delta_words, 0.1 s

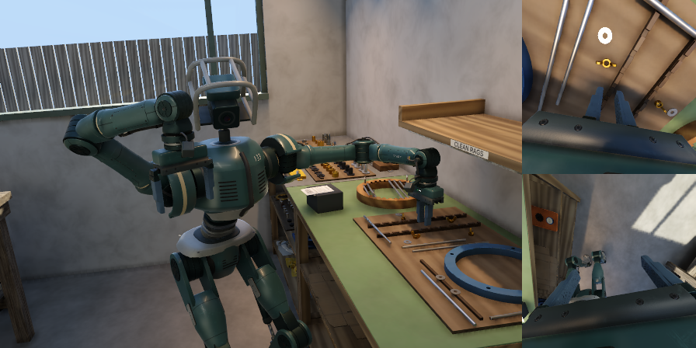R -188 309 879, 0 100 0, -81 0 -59, 110. L 497 567 1271, 0 100 -1, -36 0 93, 22. Base. Camera 623, -2 28 96, 100 7 0

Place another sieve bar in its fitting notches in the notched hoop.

R up 1 L left 3 near 50 cw 8 B500500500
